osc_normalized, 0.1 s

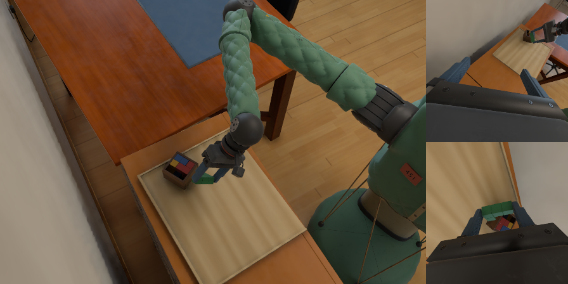R 629 -448 114, 57 -15 -81, 74 -33 59, 64. L 747 5 311, 26 -78 -57, -95 -30 -2, 110. Camera 979 -54 1216, -35 -37 -86, -72 69 0

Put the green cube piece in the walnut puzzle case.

[-0.017, -0.058, 0.019, 0.194, -0.078, -0.124, 0.01, 0.000, 0.000, 0.000, 0.000, 0.000, 0.000, -1.00]
